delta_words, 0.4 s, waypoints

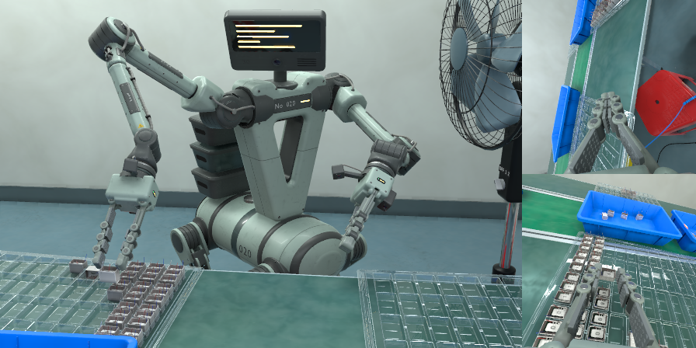R -264 464 927, -15 58 -80, -98 0 19, 29. L 163 486 1026, -44 50 -74, -29 71 65, 0. Camera 555, 0 32 95, 100 1 0

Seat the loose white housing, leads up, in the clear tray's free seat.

R left 1 down 4 tipaway 0 close 6 L right 0 open 1
